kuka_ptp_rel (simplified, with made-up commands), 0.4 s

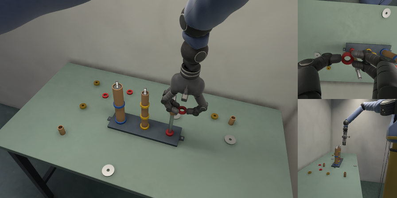R joints 56 138 -108 117 -43 5 38, -24 -824 253, 1 0 -100, 87 49 1, 25, tips 0 -26 158, 15 20 160, -15 23 160. Torso joints 847. Base. Camera -330 -358 859, 51 -49 -71, -68 -74 2

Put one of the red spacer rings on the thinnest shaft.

PTP_REL {A1 -2.03, A2 -2.85, A3 7.60, A4 -2.13, A5 -4.25, A6 2.88, A7 3.45}
GRIP(9.8)
